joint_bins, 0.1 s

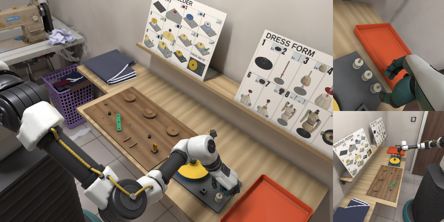R joints -8 59 88 22 -75 85, 353 -652 91, 0 0 -100, 20 -98 0, 34, tips 15 22 125, 24 71 125, 7 72 125, -10 41 65, -21 39 60. Torso joints 435. Base. Camera -245 -697 919, 67 34 -66, 51 -86 8

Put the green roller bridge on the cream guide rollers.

126 130 130 130 128 130 91 128 128 128 128 128 128 128 128 128 128 128 128 128 128 128 128 128 128 128
